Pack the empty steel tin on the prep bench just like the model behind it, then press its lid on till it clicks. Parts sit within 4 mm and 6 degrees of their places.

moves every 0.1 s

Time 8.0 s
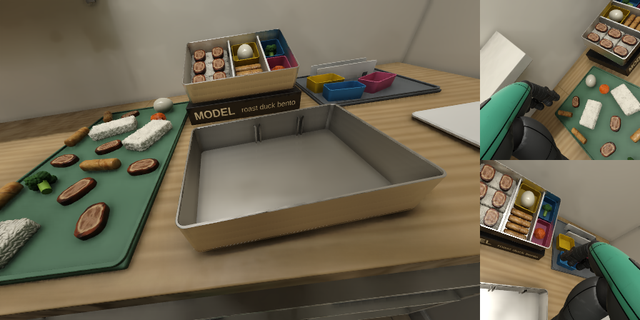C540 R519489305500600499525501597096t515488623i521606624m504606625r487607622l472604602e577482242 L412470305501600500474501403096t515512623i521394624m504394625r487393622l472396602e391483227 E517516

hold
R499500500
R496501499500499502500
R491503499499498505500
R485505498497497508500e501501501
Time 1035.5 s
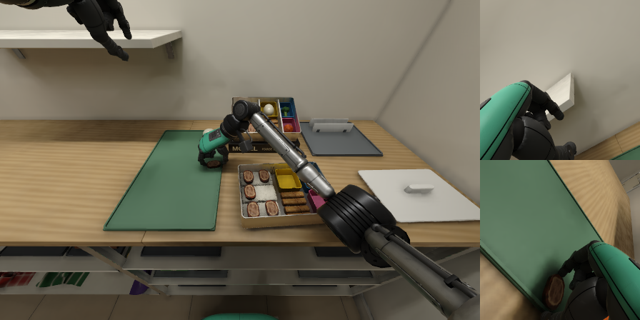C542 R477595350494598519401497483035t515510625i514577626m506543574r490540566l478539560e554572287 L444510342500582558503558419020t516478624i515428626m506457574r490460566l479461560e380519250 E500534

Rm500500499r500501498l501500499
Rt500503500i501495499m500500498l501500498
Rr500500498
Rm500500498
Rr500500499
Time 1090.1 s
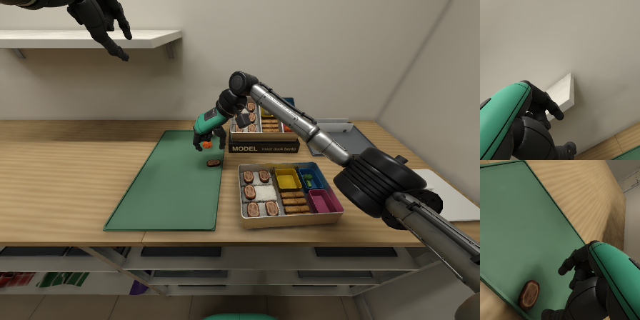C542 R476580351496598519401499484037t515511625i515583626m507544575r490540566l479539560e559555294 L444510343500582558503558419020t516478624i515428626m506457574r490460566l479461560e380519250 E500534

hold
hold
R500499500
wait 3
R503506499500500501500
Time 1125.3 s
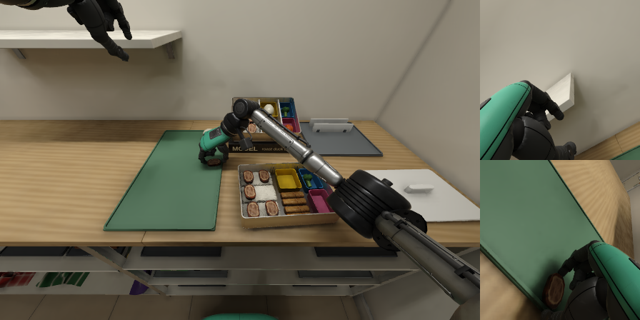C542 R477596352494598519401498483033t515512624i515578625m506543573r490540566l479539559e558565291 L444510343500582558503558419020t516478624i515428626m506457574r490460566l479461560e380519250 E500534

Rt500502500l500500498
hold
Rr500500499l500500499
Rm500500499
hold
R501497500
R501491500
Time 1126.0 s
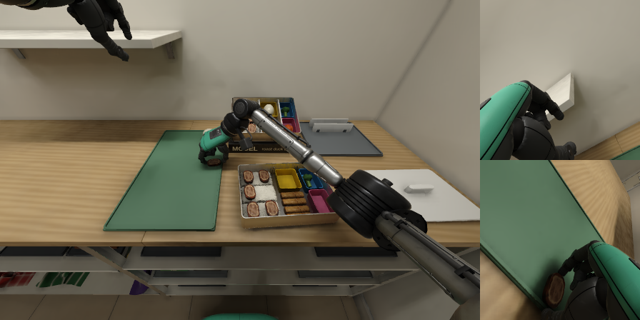C542 R477596352494598519401498483032t515514624i515578625m506543571r490540564l479539557e558565291 L444510343500582558503558419020t516478624i515428626m506457574r490460566l479461560e380519250 E500534

R500483500
R500475500500500499500
R499471500i500497500
R499480499500500499500t500501500i500498500
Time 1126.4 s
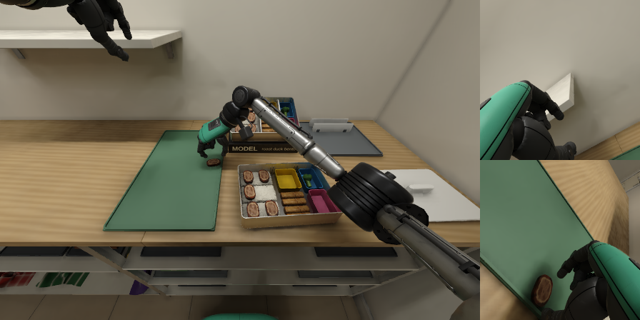C542 R477587352495598519401499483030t515514624i515574625m506543571r490540564l479539557e558561292 L444510343500582558503558419020t516478624i515428626m506457574r490460566l479461560e380519250 E500534

Ri500501500m500500503r500500503l500500502
Rt500505500i500496500
hold
Rt500505500
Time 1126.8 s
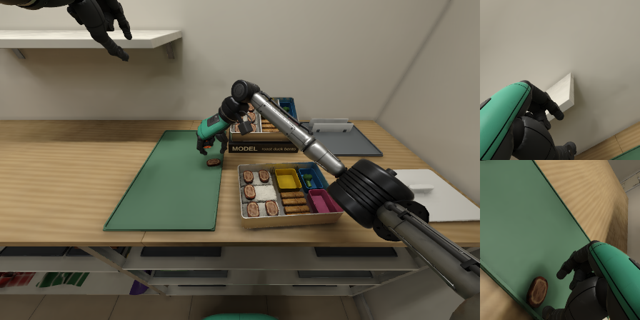C542 R477585352496598519401499483025t515518624i515572625m506543574r490540566l478539559e557560293 L444510343500582558503558419020t516478624i515428626m506457574r490460566l479461560e380519250 E500534

Rt500504500i500496500
Rt500504500
Rt499504500i499497500
R500498500t499504500i499496500
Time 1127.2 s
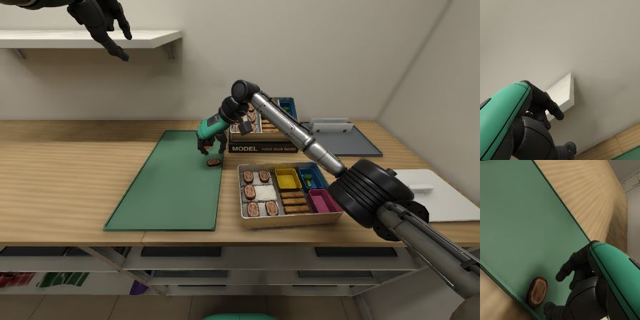C542 R477585352496598519401499483019t515522624i515569625m506543574r490540566l478539559e557560293 L444510343500582558503558419020t516478624i515428626m506457574r490460566l479461560e380519250 E500534

R500495500t500504500i500496500
R500490500t500504500i500496500
R500487499t500504500i500496500
R499488499t500495500i500508500
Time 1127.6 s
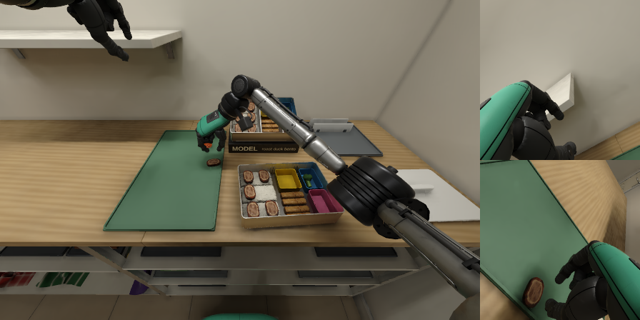C542 R477582352496598519401499483012t515527624i515565625m506543574r490540566l478539559e557559293 L444510343500582558503558419020t516478624i515428626m506457574r490460566l479461560e380519250 E500534

R497493500500499500500t500488500i500514500
R497497501t500483500i500519500
Rt500486500i500514500
R500500500
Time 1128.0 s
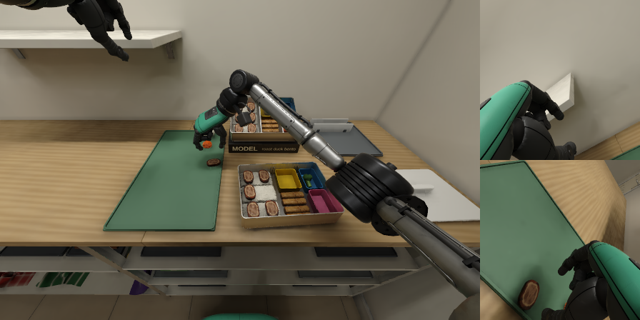C542 R476580352496598519402499482036t515512625i515582625m506543574r490540566l478539559e556557294 L444510343500582558503558419020t516478624i515428626m506457574r490460566l479461560e380519250 E500534

Ri500503500
hold
R501503500
R503509499500499501500
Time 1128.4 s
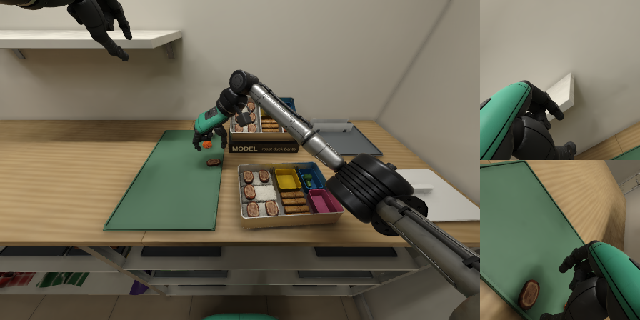C542 R476580352496598519402499482041t515508624i515585625m506543574r490540566l478539559e556558294 L444510343500582558503558419020t516478624i515428626m506457574r490460566l479461560e380519250 E500534

R504515499500498502500
R503521499
R501524500
R500525500
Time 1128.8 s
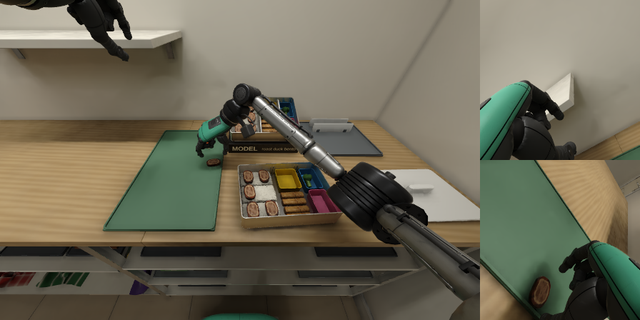C542 R477588352494598519402497480041t515508624i515585625m506543574r490540566l478539559e557562292 L444510343500582558503558419020t516478624i515428626m506457574r490460566l479461560e380519250 E500534

R500522500
R500517500
R500511500
hold
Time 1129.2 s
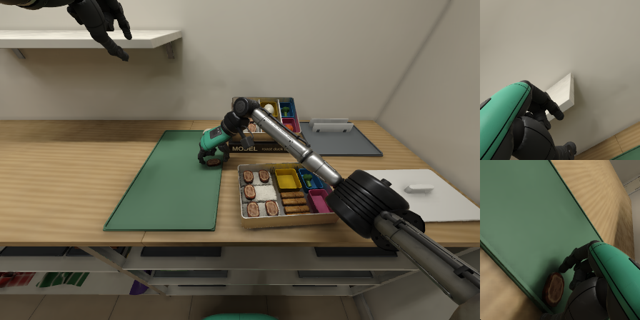C542 R477596352494598519402497481041t515508624i515585625m506543574r490540566l478539559e557565291 L444510343500582558503558419020t516478624i515428626m506457574r490460566l479461560e380519250 E500534

hold
hold
Rt500503500i500497500
Rt500505500i500495500
Rt500505500
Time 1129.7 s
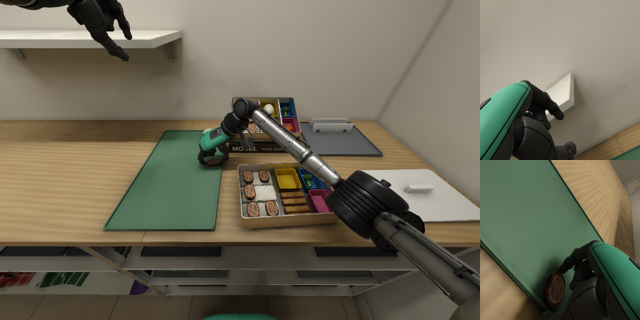C542 R477596352493598519402497480037t515511624i515584625m506543574r490540566l478539559e557565291 L444510343500582558503558419020t516478624i515428626m506457574r490460566l479461560e380519250 E500534

Rt500504500i500495500
Rt500503500i500495500
Rt500498500
Ri500495500
Ri500495500
hold
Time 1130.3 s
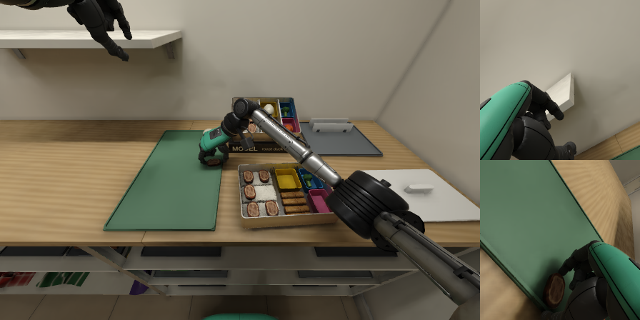C542 R477596352493598519402497481036t515511624i514580625m506543574r490540566l478539559e558565291 L444510343500582558503558419020t516478624i515428626m506457574r490460566l479461560e380519250 E500534

Ri501495500
Ri501495500
Ri501495500
hold
Rt500501500i500499500
Rt500503500i500497500m500500499r500500499
Rm500500498r500500498l500500499
Ri501496500
Rr500500498l501500498
Rm500500499
hold
Rt500502500
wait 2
R500495500
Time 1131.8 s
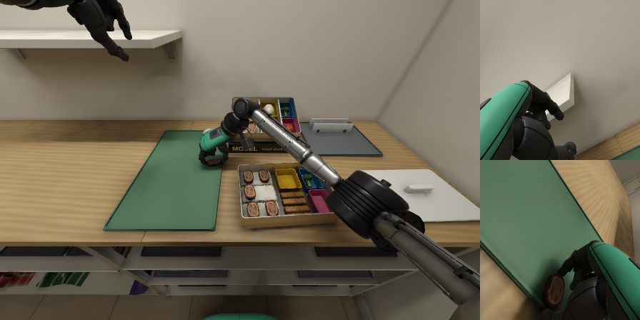C542 R477596352493598519402497481033t515513625i515579626m506543572r490540564l479539557e557565291 L444510343500582558503558419020t516478624i515428626m506457574r490460566l479461560e380519250 E500534

R500488500500500499500
R500478500
R500472499500500499500t500502500i500496500
R500475499501501499500i500497500
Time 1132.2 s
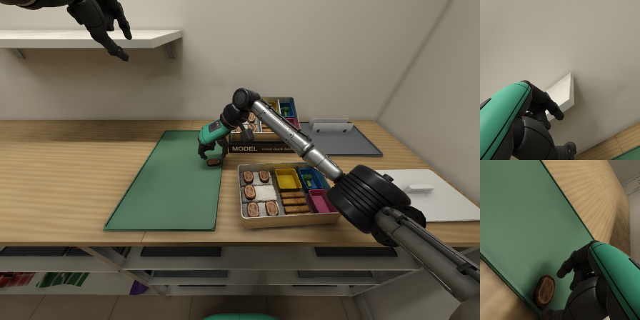C542 R477588352494598519402498481030t515515625i515575626m506543572r490540564l479539557e557562292 L444510343500582558503558419020t516478624i515428626m506457574r490460566l479461560e380519250 E500534

R500487499t500502500i500497500
R500497500t500503500i500496500m500500503r500500502l500500502
Rt500505500i500494500
Rt500505500i500494500
